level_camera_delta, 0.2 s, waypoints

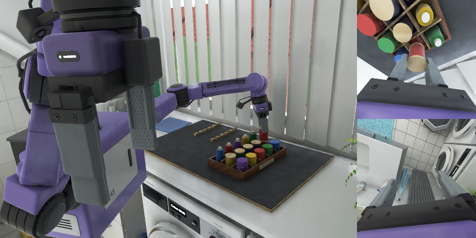R -66 128 256, 0 100 0, 32 0 95, 94. L 345 492 1204, 17 99 -1, 8 0 100, 41. Base. Camera 622, -2 33 94, 100 7 0

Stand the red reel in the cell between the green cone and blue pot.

R500500500 L500506500500500500490 B500500500
